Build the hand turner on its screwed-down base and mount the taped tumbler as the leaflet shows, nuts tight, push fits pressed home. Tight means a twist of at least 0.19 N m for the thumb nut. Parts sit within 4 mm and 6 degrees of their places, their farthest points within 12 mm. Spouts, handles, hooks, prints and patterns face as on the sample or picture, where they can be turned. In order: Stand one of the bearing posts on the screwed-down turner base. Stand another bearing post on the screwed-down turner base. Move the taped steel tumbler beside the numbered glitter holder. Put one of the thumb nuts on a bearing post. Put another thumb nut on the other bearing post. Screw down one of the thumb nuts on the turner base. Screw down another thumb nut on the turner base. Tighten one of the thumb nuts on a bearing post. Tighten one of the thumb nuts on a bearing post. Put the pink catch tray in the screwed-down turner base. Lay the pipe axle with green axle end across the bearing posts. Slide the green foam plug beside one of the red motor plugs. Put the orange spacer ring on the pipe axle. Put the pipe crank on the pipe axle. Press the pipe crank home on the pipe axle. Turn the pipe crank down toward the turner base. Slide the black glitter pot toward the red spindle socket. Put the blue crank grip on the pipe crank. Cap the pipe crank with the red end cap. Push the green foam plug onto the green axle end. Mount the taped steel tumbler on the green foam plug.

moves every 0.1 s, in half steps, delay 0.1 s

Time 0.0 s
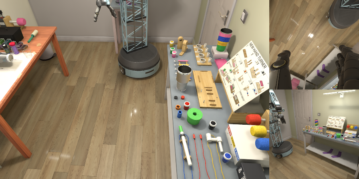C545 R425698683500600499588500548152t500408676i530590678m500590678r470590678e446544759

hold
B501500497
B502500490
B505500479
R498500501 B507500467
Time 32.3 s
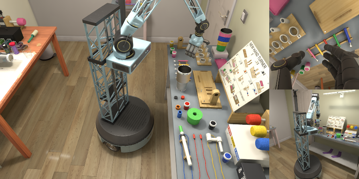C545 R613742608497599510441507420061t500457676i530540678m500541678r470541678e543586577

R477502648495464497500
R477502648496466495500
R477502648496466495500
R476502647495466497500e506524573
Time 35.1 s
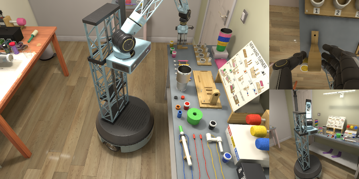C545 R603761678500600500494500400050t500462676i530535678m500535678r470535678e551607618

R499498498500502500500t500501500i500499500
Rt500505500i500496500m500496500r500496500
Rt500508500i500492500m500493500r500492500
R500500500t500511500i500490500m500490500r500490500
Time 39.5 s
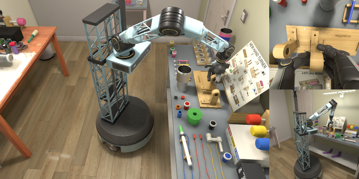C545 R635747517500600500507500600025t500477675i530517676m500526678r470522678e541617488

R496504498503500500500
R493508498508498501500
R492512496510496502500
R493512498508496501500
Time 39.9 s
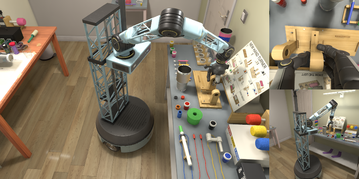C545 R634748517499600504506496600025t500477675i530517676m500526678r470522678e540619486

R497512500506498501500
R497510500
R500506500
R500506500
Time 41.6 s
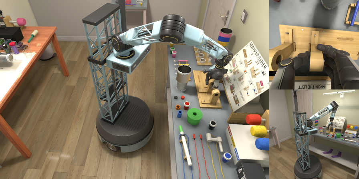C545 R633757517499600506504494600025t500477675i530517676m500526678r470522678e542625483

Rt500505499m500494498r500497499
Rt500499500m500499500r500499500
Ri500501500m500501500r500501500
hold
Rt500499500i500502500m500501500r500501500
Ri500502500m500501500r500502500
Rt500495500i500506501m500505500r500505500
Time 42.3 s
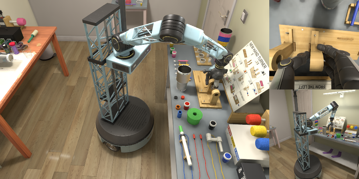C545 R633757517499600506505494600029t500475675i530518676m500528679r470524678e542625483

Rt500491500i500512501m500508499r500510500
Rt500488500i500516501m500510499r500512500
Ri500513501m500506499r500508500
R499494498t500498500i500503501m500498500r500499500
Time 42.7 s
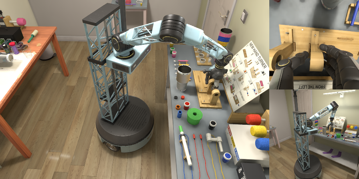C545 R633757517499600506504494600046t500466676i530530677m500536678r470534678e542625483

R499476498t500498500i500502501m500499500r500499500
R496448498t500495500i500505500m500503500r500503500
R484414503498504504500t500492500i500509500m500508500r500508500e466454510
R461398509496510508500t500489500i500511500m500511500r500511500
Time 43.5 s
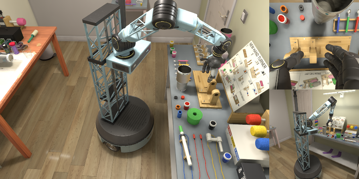C545 R618732522491600502522500598077t500449676i530549678m500550678r470549678e526602493

R390462539491552502500t500487500i500512500m500512500r500512500e426414564
R397472538495554497500t500487500i500512500m500512500r500512500
R400482536496554493500t500488500i500512500m500512500r500512500
R406488534498552488500t500489500i500510500m500509500r500510500
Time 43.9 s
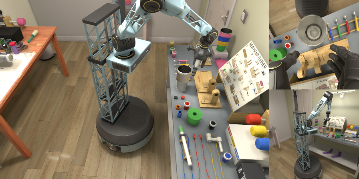C545 R597725530493600499555505583106t500435676i530564678m500564678r470563678e510585508

R415492532500550487500t500493500
R444496520501534492500
hold
hold
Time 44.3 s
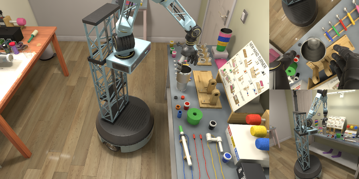C545 R583723535500600499576500564120t500427676i530571678m500571678r470571678e499575521

hold
hold
R498524501
R499548498500498500500
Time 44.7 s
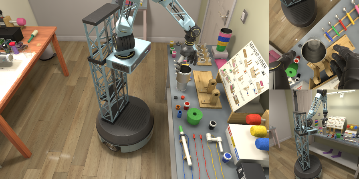C545 R583724535500600500576500565121t500427676i530571678m500571678r470571678e501576519

R499556498
R500544500
R498528501
R500518500
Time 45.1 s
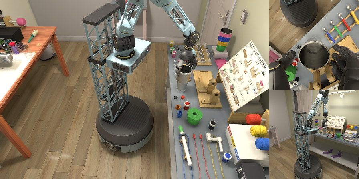C545 R583734535499600500576500565121t500427676i530571678m500571678r470571678e507580515

hold
hold
hold
Rt500504500i500499500m500499500r500499500
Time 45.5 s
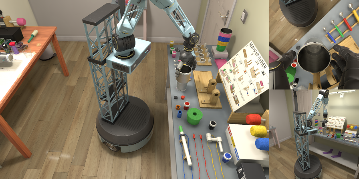C545 R583735535500600500576500565121t500427676i530571678m500571678r470571678e508580515

R500500500502502499500t500507500i500495500m500495500r500496500
Rt500510500i500492500m500492500r500492500
Rt500510500i500489500m500489500r500490500
Ri500489500m500489500r500489500
Rt500505500i500488500m500489500r500489500
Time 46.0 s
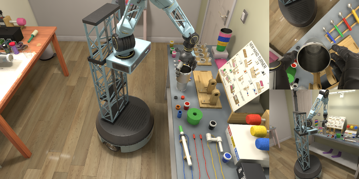C545 R583735535500600501576499565102t500436676i530562678m500562678r470563678e508580515

Rt500495500i500489500m500489500r500489500
Rt500498500i500501500m500499500r500501500
Rt500507501i500499500m500497500r500499500
Rt500519500i500497500m500496500r500497500
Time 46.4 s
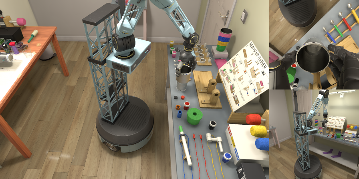C545 R583735535500600501576499565099t500434676i530554678m500556678r470555678e508580515

Ri500494500m500491500r500494500
R500488500t500520498i500488499m500482499r500488499e492498499
R500468500500498500500i500490499m500477499r500488499e475490508
R501452507500492500500t500518498i500491499m500476498r500487499e468486511
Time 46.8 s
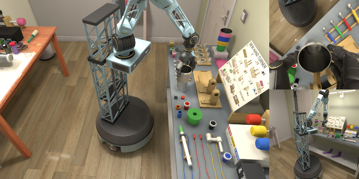C545 R583734535500600501576500565094t500442676i530549678m500559678r470552678e506579515

R507444521501480502500r500489499
R514446545503468503500t500520498i500494499m500479498
R524452573504458505500t500521499i500495500r500491499
R530460605504454505500
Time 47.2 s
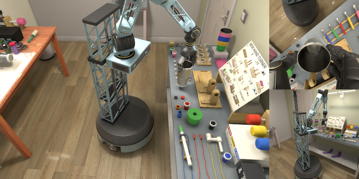C545 R584724541499600501565500576094t500440676i530547678m500557678r470550678e502577517

R539468626503458503500
R538476634501462502500e567518512
R538480634500466500500
R537484630502468499500
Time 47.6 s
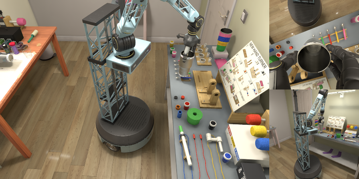C545 R592718566496600501541500591094t500440676i530547678m500557678r470550678e515580520

R536488628502470499500
R535492627500468497500
R535496624502468496500e581530532
R535498624501468494500e580534535
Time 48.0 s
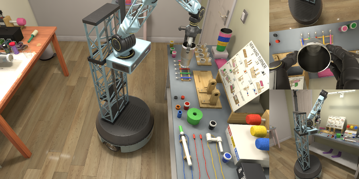C545 R599716591497600500520501598094t500440676i530547678m500557678r470550678e531585527

R534502623501472494500
R532504621500476497500
R531508620500484497500
R533512618
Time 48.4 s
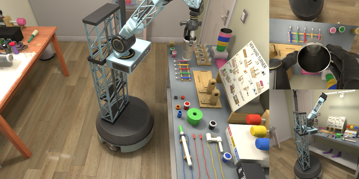C545 R606717616499600499501501600094t500440676i530547678m500557678r470550678e547592537

R531516620e570542569
R530522618
R529530608
R523534585
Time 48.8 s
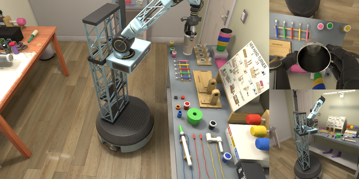C545 R612721639499600499500501600094t500440676i530547678m500557678r470550678e561602553

R515536555
R506538523
R502540506
R500532500
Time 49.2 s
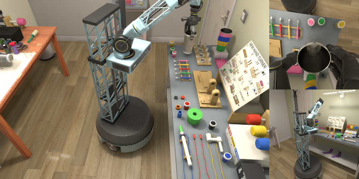C545 R615729649499600499500501600094t500440676i530547678m500557678r470550678e567607560

R499520498
R499508498
hold
R500498500
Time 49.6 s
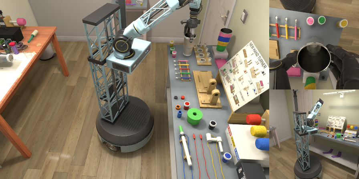C545 R615733650500600499500501600094t500440676i530547678m500557678r470550678e568609560

hold
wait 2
R499502498503500500500
R499506498
R499510496503500500500
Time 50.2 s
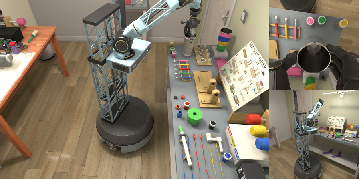C545 R615734650500600501500499600094t500440676i530547678m500557678r470550678e568609559

R497510497503500500500
R499506498
hold
R500502500
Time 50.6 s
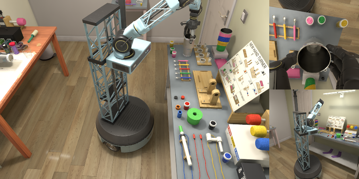C545 R615735649500600502500498600094t500440676i530547678m500557678r470550678e569609559

hold
hold
R499504498t500511500i500497500m500490500r500496500
Rt500499500i500499500m500499500r500499500e506506495
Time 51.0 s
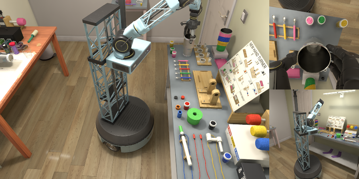C545 R615735649500600502500498600094t500440676i530547678m500557678r470550678e569609559

Ri500501500m500501500r500501500
Rt500499500i500501500
Ri500502500m500501500r500501500
Rt500499500m500501500r500501500
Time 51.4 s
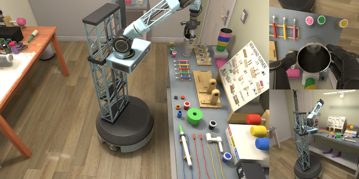C545 R615736649499600502500498600098t500438675i530548678m500559678r470552678e569610558

Rt500495500i500505500m500505500r500506500
Rt500491500i500512500m500509500r500514500
Rt500490500i500518500m500511500r500516500
Rt500490500i500518500m500511500r500514500
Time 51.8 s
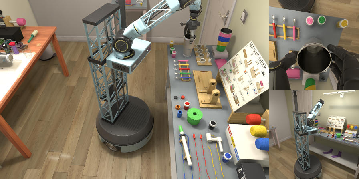C545 R615736649499600502500498600109t500433676i530556678m500565678r470561678e569610558

Rt500492500i500514500m500508500r500509500
Rt500495500m500504500
R500494500t500498500m500501500
R500484500t500500501m500499500
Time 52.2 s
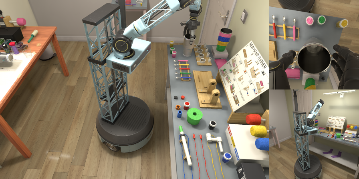C545 R615736649499600502500498600126t500425676i530572679m500574678r470572678e569610558

R500470500t500501500
R500452500
R500442500m500499500
R499450498t500499500
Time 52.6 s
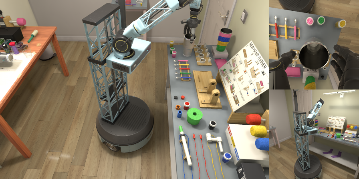C545 R615729649500600502500498600124t500426676i530573679m500573678r470572678e566606557

R499470498t500499500
R500488500
hold
R500498500
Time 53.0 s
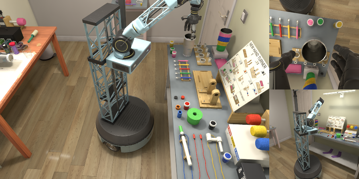C545 R615723649499600502500498600124t500425676i530573679m500573678r470572678e564604557

hold
hold
hold
Ri500502499r500502500
Rt500496501i500512498m500504501r500513498
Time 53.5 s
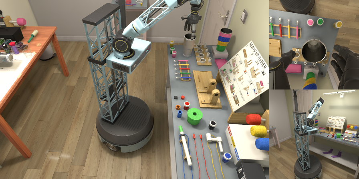C545 R615723649499600502500498600124t500425676i530573678m500573678r470573678e564604557

Rt500489501i500531492m500510501r500526494
Rt500485500i500538488m500515500r500542485
Rt500486499i500534485m500513499r500538482
Ri500521487r500526484
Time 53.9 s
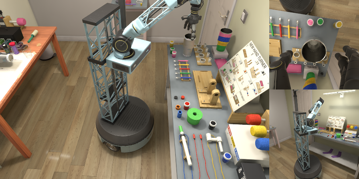C545 R615723649499600502500498600152t500411676i530611668m500587678r470613666e564604557

Ri500513491r500512490
Ri500508493
Ri500505496
R493492504t500504500m500496500
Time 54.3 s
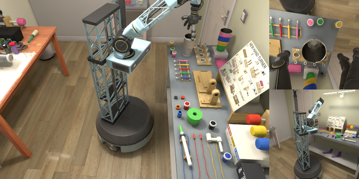C545 R615723649499600502500498600152t500407676i530624658m500590678r470624657e564604557

R479472515t500507500m500493500
R484464534t500510500m500490500
R530480558t500511500m500490500e526526541
R585512572500504500500t500510500m500490500e557564559
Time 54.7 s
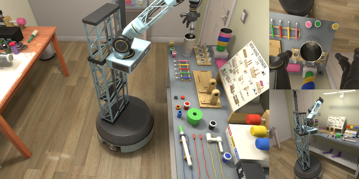C545 R614718655500600502500498600139t500417676i530625657m500580678r470624656e564604560

R617542570502512496500t500508500m500489500e567582566
R621552561504518492500t500507500m500489500
R619558550503520487500t500506500m500489500
R623564546501518486500t500507500m500489500
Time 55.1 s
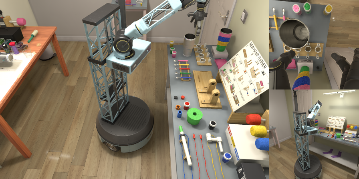C545 R638727668503600503510497599117t500426676i530625657m500567678r470625656e576620574

R624570543497516484500t500507499m500495500
R623570539495512481500t500508499m500495500
R622572534493510479500t500508499m500495500e531592581
R622574532494506477500t500509500e526596582
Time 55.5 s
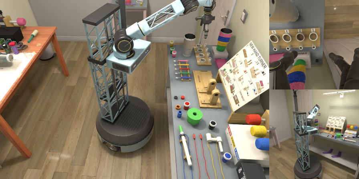C545 R662741676513599499519499598101t500435676i530625657m500559678r470625656e584638590

R622576529492504475500t500501500i500499501m500493500r500499501e517602584
R621578527490500469500t500497500i500499500m500499500r500500501e510602590
R618582524488498463500t500499500i500500499e503604588
R611580518485494460500t500504500i500501499e494598578
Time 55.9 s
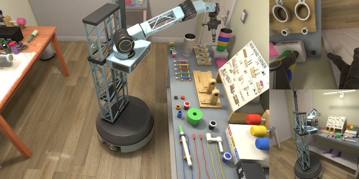C545 R686756681529595492520502598097t500435676i530623658m500555678r470625657e586660608

R593570512487492462500t500507500i500500501m500493500r500498502
R568552507489492468500t500502500i500501500m500501500r500499500
R535526502t500502500
Rt500501500m500504500r500501499
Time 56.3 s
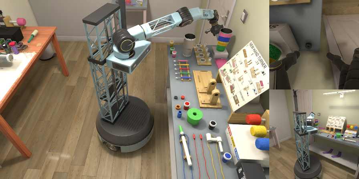C545 R701767682547587486517506598092t500440676i530625657m500555678r470621660e585674618

R503498497502498496500r500505496
Rr500505496
hold
R498500501
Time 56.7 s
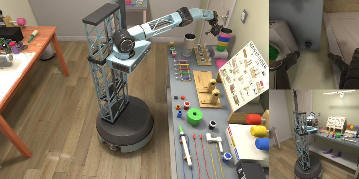C545 R701767682548587487517505598092t500441676i530625657m500556678r470624657e585672617

R497510503
R494524502499500498500
R493536501
R494534499
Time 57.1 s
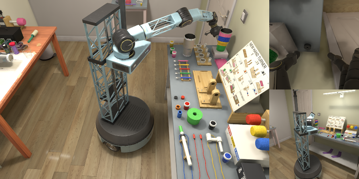C545 R700771683549586487517506598092t500441676i530625657m500556678r470623658e585674618

R496526498
R499522498
R500516500
R500512500
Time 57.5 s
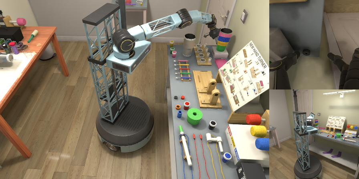C545 R700776682549586487517506598092t500441676i530625657m500556678r470623658e585677618

R500504500
hold
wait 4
R499498498
hold
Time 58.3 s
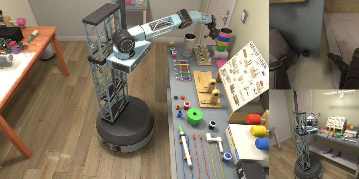C545 R700776682549586487517506598092t500441676i530625657m500556678r470623658e585677619

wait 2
Rm500499500
Rt500504500m500495500
R500498497503500500500t500508500m500492500
R501498494504500502500t500511500m500489500
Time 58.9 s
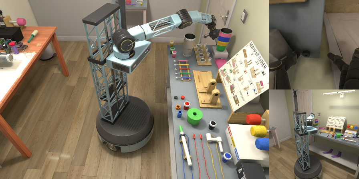C545 R700776682549586487517506598089t500442676i530625657m500554678r470623658e585677618

R500498490507500502500t500511500m500489500
R496500493508500504500t500511500m500488500
R496500493508500504500t500511500m500488500
R498502494t500512500m500488500
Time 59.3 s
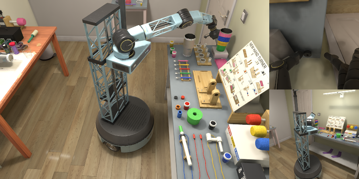C545 R700776681547588491517501599065t500453676i530625657m500541678r470623658e587674614

R500502497504500502500t500512500m500495500
Rt500512500m500495500
Rt500502499i500499501m500496499r500501499
Rt500507498i500497503m500485497r500499501
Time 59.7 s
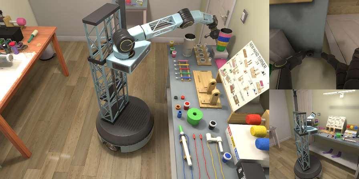C545 R700775680547588492517500599046t500463676i530625657m500532678r470623658e587674613

Rt500514496i500493506m500476492r500495504
R498504501t500520495i500491508m500472490r500492507
Ri500492507m500483494r500491507
Rt500499502i500505495m500516505r500506495
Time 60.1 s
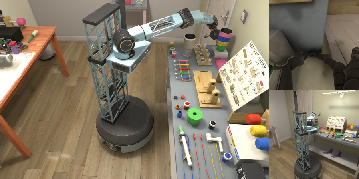C545 R700776680546588492517500599022t500470674i530618663m500515673r470617663e587674613

Ri500507494m500520506
Rt500497503i500509492m500520505
Rt500497502i500506494m500505502
R499504498t500502501m500492500
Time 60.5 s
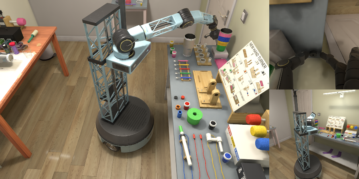C545 R700775680547588492517500599041t500470676i530622660m500534679r470624658e587673613

R497504497t500506500m500486499
Rt500509500m500485499
Rt500511500m500497499
R497504497t500503499i500504496m500489496r500499501
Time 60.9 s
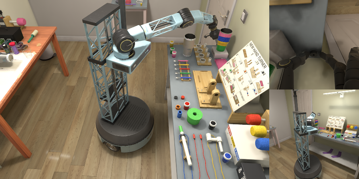C545 R699775681547588493517499599029t500475676i530619662m500527680r470624657e587673613

R499504496t500501498i500502498m500488495r500497503
Ri500500499r500495504
Rt500505498i500500499m500489497r500495504
Rt500507498i500501500r500496504
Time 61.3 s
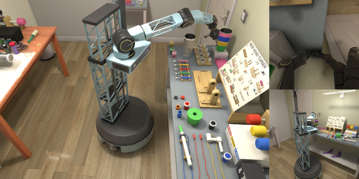C545 R699775680547588493517499599024t500476675i530616664m500522678r470620661e587673613

R499498498t500508499i500502499m500490498r500493505
R496480501t500508498i500501499m500488497
R488458502499498498500t500509498i500498501m500487496r500497502e500464484
R471428496496494495500t500509497i500495504m500485495r500501499e501428460
